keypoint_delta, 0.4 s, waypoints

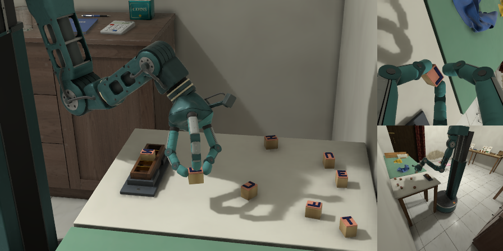R -1 548 953, 8 66 -75, -83 -37 -42, 24, tips 0 -23 152, 11 7 149, -22 13 152. Base. Camera 642, -1 43 90, 100 3 0

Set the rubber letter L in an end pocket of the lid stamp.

R430492568463494488484505509t500508497i500500499m509495496
